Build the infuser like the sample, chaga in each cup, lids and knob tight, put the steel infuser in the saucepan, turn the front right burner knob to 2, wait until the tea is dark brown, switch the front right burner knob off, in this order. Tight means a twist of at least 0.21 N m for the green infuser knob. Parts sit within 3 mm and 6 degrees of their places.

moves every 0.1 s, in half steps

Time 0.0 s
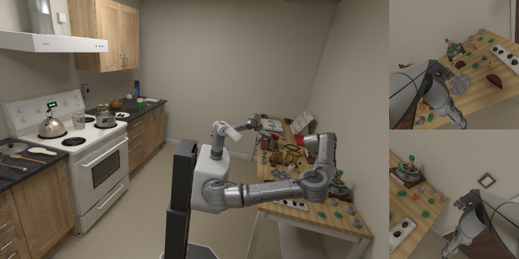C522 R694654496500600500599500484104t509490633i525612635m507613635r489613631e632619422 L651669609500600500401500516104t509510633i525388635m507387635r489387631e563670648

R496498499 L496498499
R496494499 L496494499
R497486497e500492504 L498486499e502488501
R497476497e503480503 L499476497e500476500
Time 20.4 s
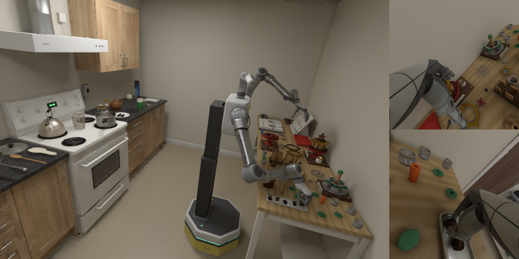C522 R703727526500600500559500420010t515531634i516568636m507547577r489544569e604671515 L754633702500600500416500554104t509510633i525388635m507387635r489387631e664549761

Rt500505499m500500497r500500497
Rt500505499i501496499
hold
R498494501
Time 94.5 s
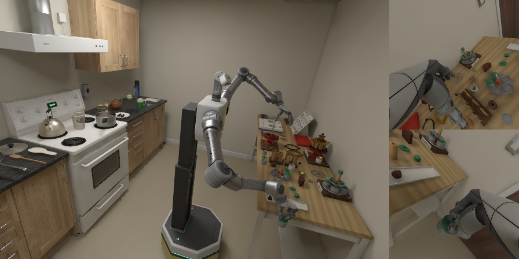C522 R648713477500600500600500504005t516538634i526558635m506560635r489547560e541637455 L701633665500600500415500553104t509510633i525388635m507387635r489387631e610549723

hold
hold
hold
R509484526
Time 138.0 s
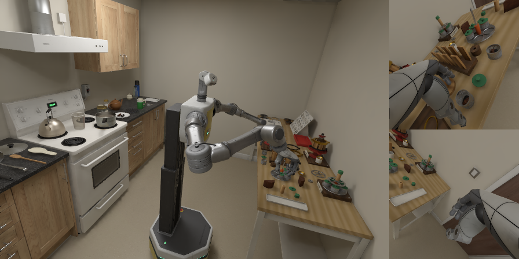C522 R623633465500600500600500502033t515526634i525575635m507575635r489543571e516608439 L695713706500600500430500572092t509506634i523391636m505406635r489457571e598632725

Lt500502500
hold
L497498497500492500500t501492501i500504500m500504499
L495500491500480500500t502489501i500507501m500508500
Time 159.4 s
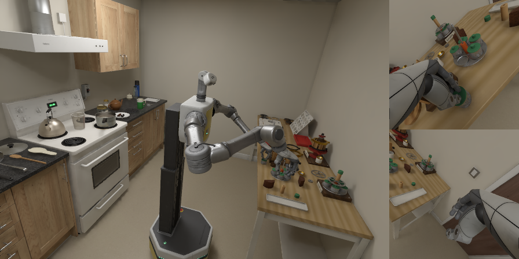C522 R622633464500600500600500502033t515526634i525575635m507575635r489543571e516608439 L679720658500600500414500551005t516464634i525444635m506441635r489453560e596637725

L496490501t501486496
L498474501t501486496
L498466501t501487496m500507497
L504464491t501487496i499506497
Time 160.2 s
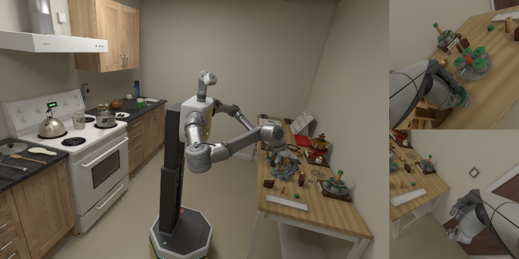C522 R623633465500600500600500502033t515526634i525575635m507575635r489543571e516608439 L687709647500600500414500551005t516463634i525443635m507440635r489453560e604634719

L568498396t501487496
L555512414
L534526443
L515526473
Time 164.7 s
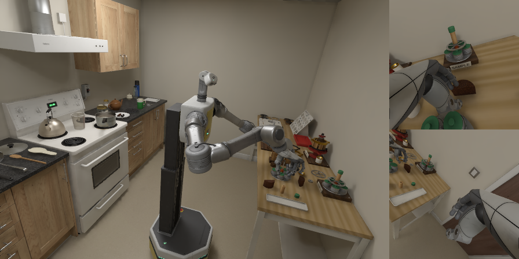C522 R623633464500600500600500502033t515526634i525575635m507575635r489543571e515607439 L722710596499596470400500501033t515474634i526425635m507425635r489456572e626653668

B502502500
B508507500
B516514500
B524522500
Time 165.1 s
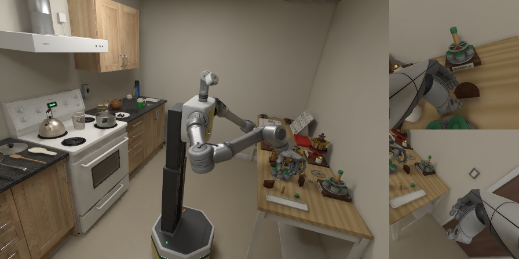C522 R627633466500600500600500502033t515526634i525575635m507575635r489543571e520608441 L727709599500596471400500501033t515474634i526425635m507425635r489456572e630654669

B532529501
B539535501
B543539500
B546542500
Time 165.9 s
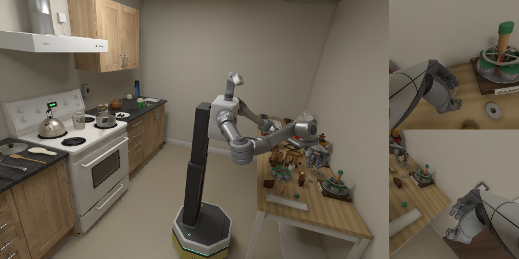C522 R675634491499600500600501503033t515526634i525575635m507575635r489543571e565607463 L774710623499595470400500501033t515474634i526425635m507425635r489456572e675653692

B540536501
B534531501
B527525500
B520518500
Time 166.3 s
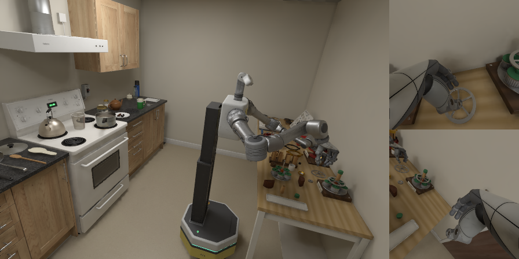C522 R693633500499600500600501503033t515526634i525575635m507575635r489543571e583607473 L791710632499595470400500501033t515474634i526425635m507425635r489456572e693653702

B512511500
hold
hold
hold
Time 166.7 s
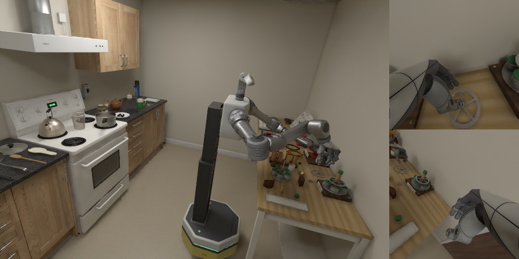C522 R694633500500600500600500503033t515526634i525575635m507575635r489543571e587607475 L793709633500595470400500501033t515474634i526425635m507425635r489456572e697654704

hold
hold
hold
hold
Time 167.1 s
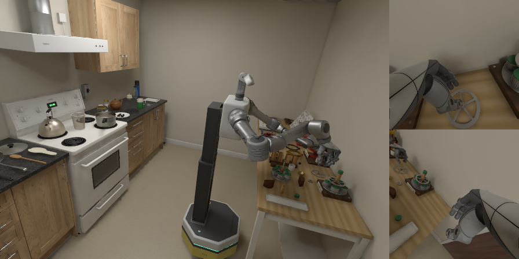C522 R695634500499600500600501503033t515526634i525575635m507575635r489543571e587607475 L793710633499596470400500501033t515474634i526425635m507425635r489456572e697654703

hold
hold
hold
Li500499501
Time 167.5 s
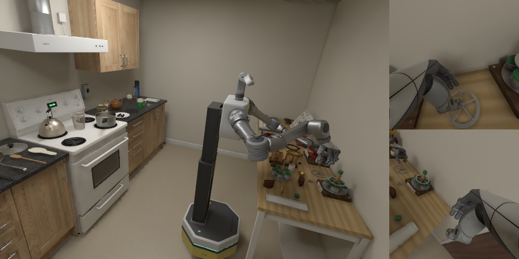C522 R694633500500600500600500503033t515526634i525575635m507575635r489543571e587607475 L793710633500596470400500501033t515474634i526425635m507425635r489456572e697653704

Lt499506501i499491502m499508495
Lt497519502i496478503m499523479
Lt495529500i493470500m499525462
Lt495528497i492474496m500516457
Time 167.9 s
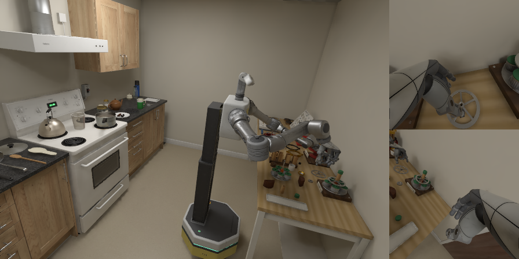C522 R694633500500600500600500503033t515526634i525575635m507575635r489543571e587607475 L793710633500596470400500501052t511492636i522402638m506448612r489456572e697653704

Lt497518497i495486496m501505469
Li497494498m501501486
Lm500501495
hold
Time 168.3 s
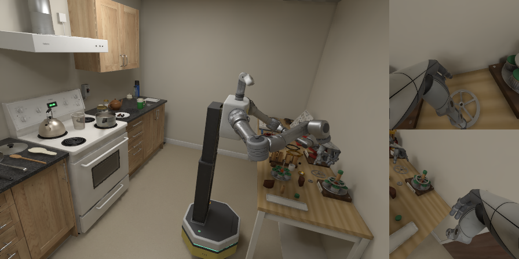C522 R694633500500600500600500503033t515526634i525575635m507575635r489543571e587607475 L793710633500596470400500501073t509510633i516389635m506453581r489456572e697654704

L499500502t501495501i500503501m500500499
L496504501t501492501i500507501
L496508501t502490501i500510501
L498512501t502490500i500510500
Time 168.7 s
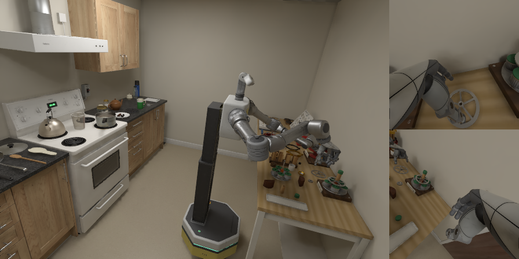C522 R694633500500600500600500503033t515526634i525575635m507575635r489543571e587607475 L793711632500595470400500501059t510500634i516398636m506453580r489456572e697654703

L498512501t502490499i500510499
L497512503t502491496i500510495
L497512503t502491493i500510492
L496510501t502491491i500509490
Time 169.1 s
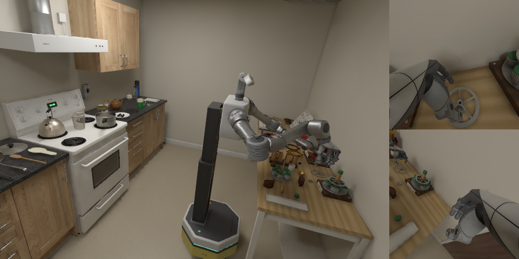C522 R694633500500600500600500503033t515526634i525575635m507575635r489543571e587607475 L793714632500596470400500501038t513487629i516413629m506453580r489456572e696655702

L496510499t502491492i500509493
L498512501t502491495i501509496
L498512501t501492498i500504499
L496510501i501503500
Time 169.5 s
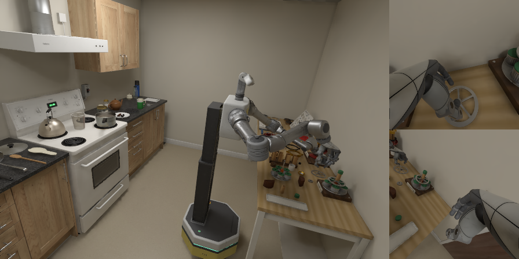C522 R694633500500600500600500503033t515526634i525575635m507575635r489543571e587607475 L792717632500596470400500501023t515476622i517422624m506453580r489456572e696657701

L497510503t498505503i500503499m500500499r500500499
L499508502t499508502i500501500m501500500r500501500
L498508501t500503499i500501500
L496508501t501497498
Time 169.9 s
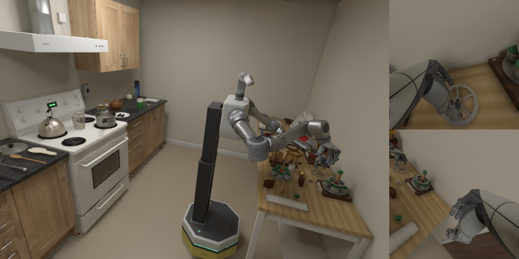C522 R694633500500600500600500503033t515526634i525575635m507575635r489543571e587607475 L792720632500596470400500501027t514481623i517424623m507453580r489457572e695658700

L496508501m499500500
L498508501t501496499r500499500
L499508502i500502499
L497508503t500499500i500499500
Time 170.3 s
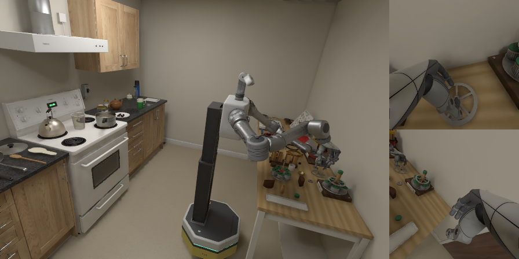C522 R694633500500600500600500503033t515526634i525575635m507575635r489543571e587607475 L792722632500596470400500501022t515477622i517425623m506453580r489456571e695659699

L497508503i500500501
L499508502t500496499i500504499m500500499r500500499
L498508501t500498500i500499500m501500500r500501500
L496508501i500499500
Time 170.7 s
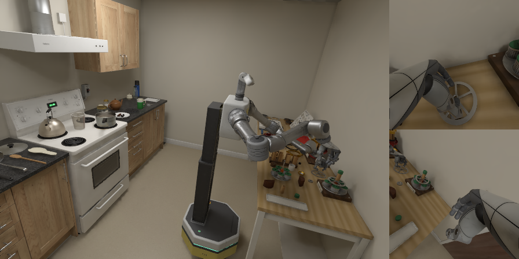C522 R694633500500600500600500503033t515526634i525575635m507575635r489543571e587607475 L792724631500595470400500501019t516474622i517425623m507453580r489457571e695659698

L497508503m500500501
hold
Lr500499500
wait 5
L497496503
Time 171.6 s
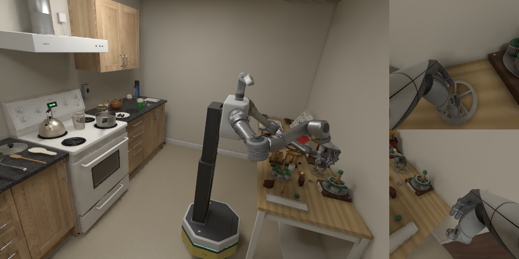C522 R694633500500600500600500503033t515526634i525575635m507575635r489543571e587607475 L792725632500596470400500501020t515475622i517424623m507453580r489456572e694660697

hold
hold
hold
L502518508t500497500i500502500
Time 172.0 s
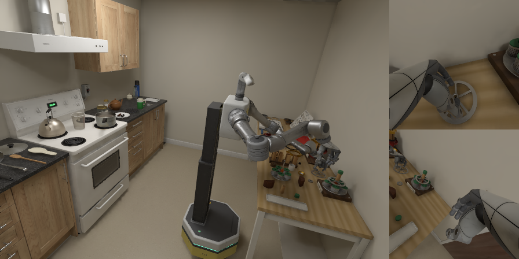C522 R694633500500600500600500503033t515526634i525575635m507575635r489543571e587607475 L792725632500596470400500501020t516475622i517424623m507453580r489456572e694660697

L503534512499502498500t501495500i501505500
L502534508t501495500
L499526504t501495500i501505500
Lt501495500i500505500
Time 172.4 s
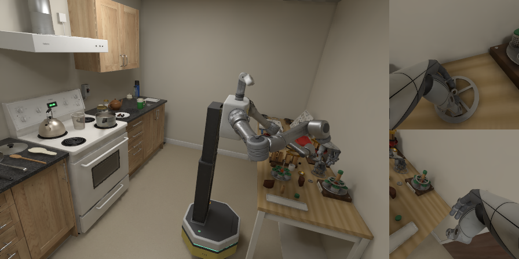C522 R694633500500600500600500503033t515526634i525575635m507575635r489543571e587607475 L793732633500595470400500502011t517469622i518430623m507453580r489456572e693662694

L497502503t501495500i500505500
Lt501495500i500505500
Lt500498500i500505500
Lt500501500i500502500
Lt501495498i501504498m500500499r500500499
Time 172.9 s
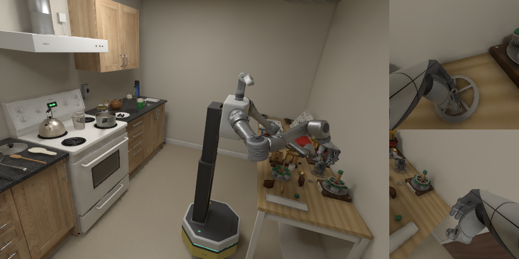C522 R694633500500600500600500503033t515526634i525575635m507575635r489543571e587607475 L793732633500595470400501502006t517466623i518434624m507453580r489456571e693662694

Lt501489497i502508496m500500497r500500497
Lt501486495i502511494m500500496r500500497
Lt501487496r500500497
Lt501487496i502512495m500500497r500500497
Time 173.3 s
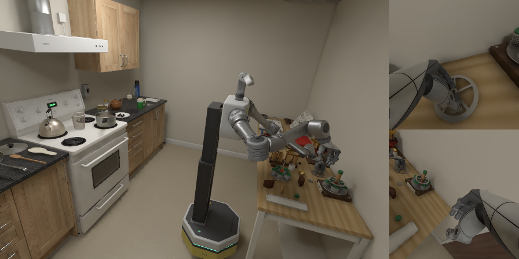C522 R694633500500600500600500503033t515526634i525575635m507575635r489543571e587607475 L793732633500595470400501501003t517464622i519435623m507453576r489456568e693662694

L499492502t501487496m500500497r500500497
L496484501500502500500t501488496m500500497r500500497
L486472495500512500500t501488496m500500497r500499497
L474462488500526500500t501488496m500500497r500499497e513472534
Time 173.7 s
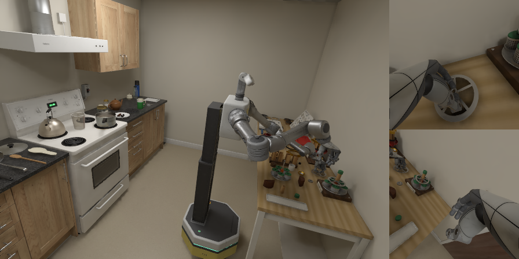C522 R694634500500600500600500503033t515526634i525575635m507575635r489543571e587607475 L791729632498596471400501508003t517463622i519435623m507453572r489455564e694661696

L464460483500540500500t501489496i501510496m500500497r500499497
L459462480498552501500t501487495i501511495m500500497
L457464479499556502500t501487496m500499498r500499498
L459462478501556502500t501487496m500499498
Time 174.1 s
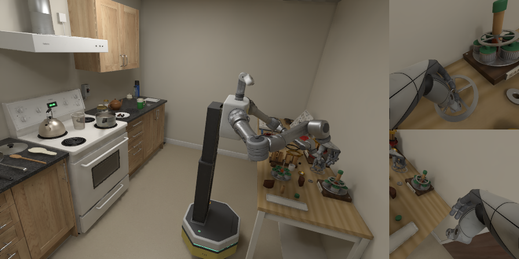C522 R694633500500600500600500503033t515526634i525575635m507575635r489543571e587607475 L782721627488596474410501544003t517463622i519435623m507453569r489454561e697652705

L456464477500556500500t501487495m500498499r500499499
L456464475498558501500
L454464475499558502500t501488495
L456464475501556502500t501488495
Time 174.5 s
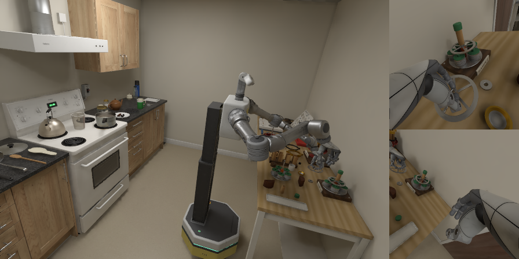C522 R694633500500600500600500503033t515526634i525575635m507575635r489543571e587607475 L773714622478596481436501577004t517463622i519435623m507451568r489454560e701644705

L458468474501552502500t501488495
L463470479499546502500t501488495
L476480488499530502500t501487495
Lt501487495
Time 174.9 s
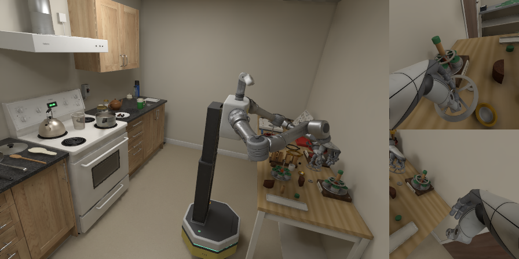C522 R694634500500600500600500503033t515526634i525575635m507575635r489543571e587607475 L767710619474596487458500591004t517463622i519435623m507451568r489454560e704641701

Lt501489496i502509496
Lt501493498i501506498
Lt501495498i501504498 B499500500
B492500500
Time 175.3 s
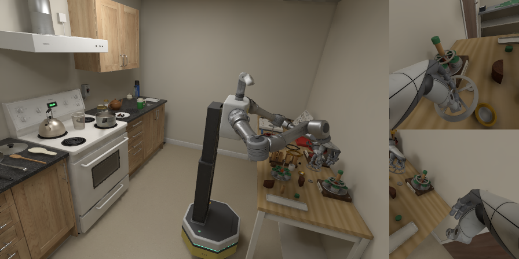C522 R694633500500600500600500503033t515526634i525575635m507575635r489543571e587607475 L767710619473595487459500591005t517464622i519435624m507451568r489454560e704641700

Li501505498 B478500500
B463500500
B451500499
B445500499
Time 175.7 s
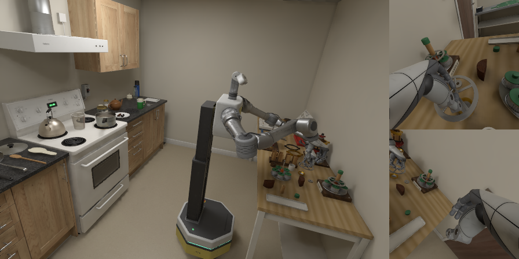C522 R677633505500600500600500503033t515526634i525575635m507575635r489543571e572606478 L750710623473595488459500591005t517464622i519434624m507451568r489454560e690641705

B444501499
B449501499
L508506500500500500500 B458500499
B471500500
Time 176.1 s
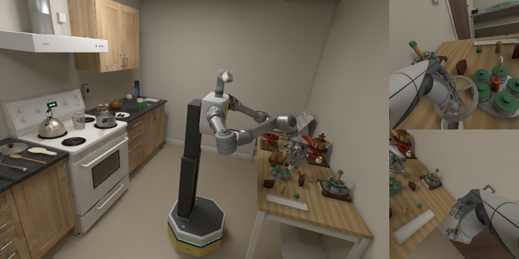C522 R656633510500600500600500502033t515526634i525575635m507575635r489543571e552608485 L729709629473596487459501591005t517464622i519434624m507451568r489454560e669642709

B486500500
hold
hold
hold
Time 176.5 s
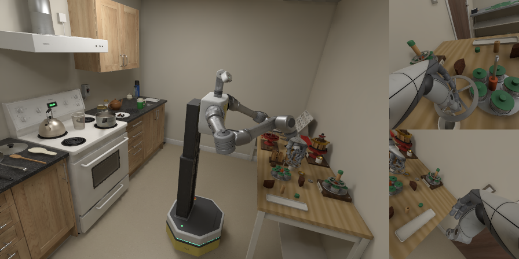C522 R656634510499600500600501502033t515526634i525575635m507575635r489543571e548608486 L729711629473595488459500591005t517464622i519434624m507451568r489454560e665642710

L493494504
hold
hold
hold
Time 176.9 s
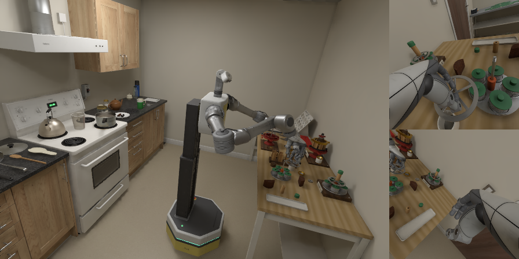C522 R654633511500600500600500502033t515526634i525575635m507575635r489543571e547607485 L728710629473596488459500591005t517464622i519434624m507451568r489454560e665641711

hold
hold
L497470503
L492440500
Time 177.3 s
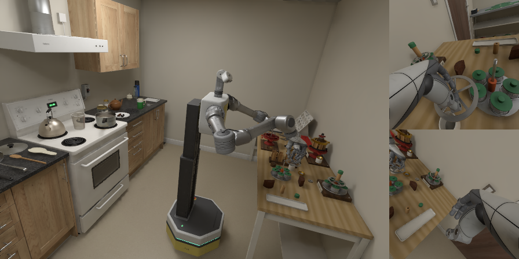C522 R655634511500600500600500502033t515526634i525575635m507575635r489543571e548607486 L728706629473596488459500591005t517464622i519434624m507451568r489454560e665641712

L478420494t501494498i501506497
L460416482t501493498i501508497
L437430468t501492497i501509496
L420456458t501490497i501510496e500482523
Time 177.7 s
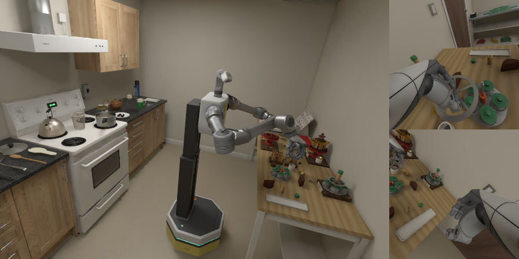C522 R655633511500600500600500502033t515526634i525575635m507575635r489543571e548607485 L717691623474596488459500591005t517464622i519435623m507451568r489454560e666634720

L412480454t502489496i502511495
L417498457t501488496i502512495
L439518469t502487496
L467528484t502487496
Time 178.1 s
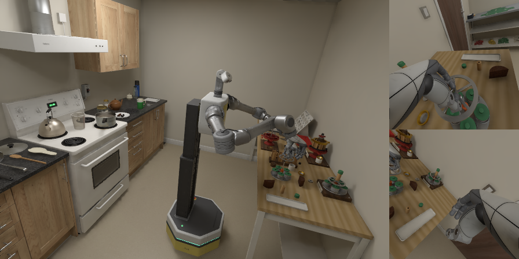C522 R655633511500600500600500502033t515526634i525575635m507575635r489543571e548607485 L703692615474596488459500591004t517463622i519436623m507451568r489454560e665635722

L486520496t502487496
Lt501492497i501508497
Lt501495498i501505498
hold
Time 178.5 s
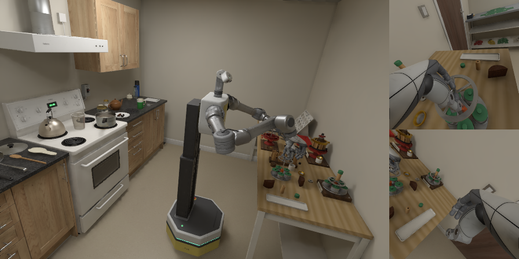C522 R655633511500600500600500502033t515526634i525575635m507575635r489543571e548607485 L702694614473596488459500591004t517463622i519435623m507451568r489454560e664637722

L497498503
L495500504503498495500
L493504504504498491500
L492506502
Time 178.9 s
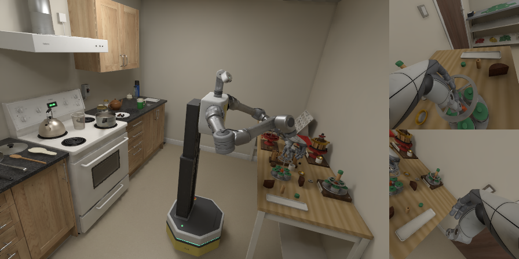C522 R655633511500600500600500502033t515526634i525575635m507575635r489543571e548607486 L701694615476597489458500591004t517463622i519435623m507451568r489454560e664637722

L496508501
L499508502499500498500
L499508502
L499506502
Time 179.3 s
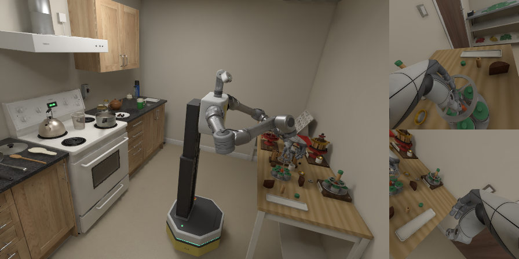C522 R655633511500600500600500502033t515526634i525575635m507575635r489543571e548607485 L701697614478597489458501591004t517463622i519435623m507451568r489454560e664638722

hold
hold
hold
L497524503500504500500
L499550502500506500500
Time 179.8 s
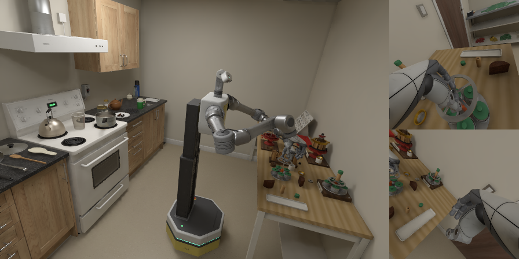C522 R655633511500600500600500502033t515526634i525575635m507575635r489543571e548607485 L701699614478597489460501591004t517463622i519435623m507451568r489454560e663639722

L499566502500508500500t501494498
L499568502500508500500t501493498i501506497
L499558502t501492497i501508496e496522478
L497544505499502498500t501490497i501509496
